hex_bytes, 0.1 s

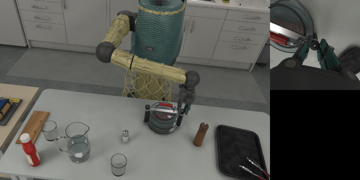R 350 923 927, 0 100 -1, 100 0 1, 27. Base. Camera 1071, 5 65 76, 100 -7 0

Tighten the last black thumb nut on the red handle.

8008008008047F8A82FFF800800800
